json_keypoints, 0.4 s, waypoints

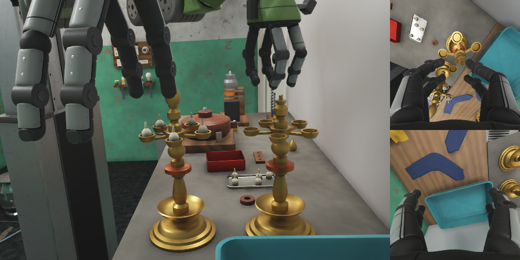R 386 -514 342, 0 0 -100, 0 100 0, 126, tips 18 -74 147, 18 74 147, -18 74 147, -18 -74 147. L 474 -121 303, 0 -1 -100, 66 -75 1, 39, tips 18 28 147, 18 -28 146, -18 -27 146, -18 27 147. Base. Camera 540 -766 391, -31 91 -27, 95 31 -6
{"right": {"points": [385.5, -513.6, 461.6, 385.5, -586.7, 341.6, 385.5, -440.6, 341.6], "thumb": [18.5, -73.8, 146.7], "index": [18.4, 73.7, 146.7], "middle": [-18.4, 73.7, 146.7], "ring": [-18.4, -73.7, 146.7]}, "left": {"points": [474.1, -119.7, 423.5, 494.0, -142.8, 303.7, 454.9, -98.5, 303.2], "thumb": [18.4, 27.5, 146.8], "index": [18.4, -27.5, 146.4], "middle": [-18.4, -27.1, 146.4], "ring": [-18.4, 27.3, 146.8]}, "base": [0.0, 0.0, 0.000]}

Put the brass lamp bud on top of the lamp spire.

{"right": {"points": [385.3, -512.5, 462.1, 385.4, -585.7, 342.2, 385.4, -439.6, 342.0]}, "left": {"points": [477.8, 42.1, 405.8, 498.0, 20.4, 285.7, 456.7, 63.5, 285.8], "thumb": [18.4, 27.8, 146.7], "index": [18.4, -28.1, 146.3], "middle": [-18.4, -27.5, 146.4], "ring": [-18.4, 27.8, 146.7]}}
